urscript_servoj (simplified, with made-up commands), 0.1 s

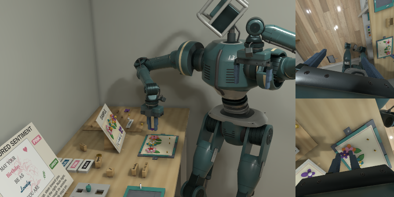R joints -5 77 -22 138 -119 83 -138, 256 -308 63, 0 -1 -100, -18 98 -1, 26. L joints 124 59 -84 118 -56 111 -113, 318 239 408, 0 0 -100, 0 -100 0, 110. Torso joints 402. Base. Camera 1506 762 790, -71 -62 -33, -65 76 -4
right: servoj([-0.0895, 1.3482, -0.3796, 2.4156, -2.0749, 1.4499, -2.4075])
right: rq_move(194)
left: servoj([2.1689, 1.0379, -1.4699, 2.0679, -0.9776, 1.9387, -1.9796])
left: rq_move(0)
set_torso([0.402])
set_base([0.000, 0.000, 0.0000])

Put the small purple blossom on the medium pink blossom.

right: servoj([-0.0113, 1.2175, -0.4558, 2.3851, -2.1475, 1.5493, -2.4766])
right: rq_move(204)
left: servoj([2.1697, 1.0367, -1.4697, 2.0683, -0.9770, 1.9390, -1.9781])
set_base([0.000, 0.000, 0.0001])
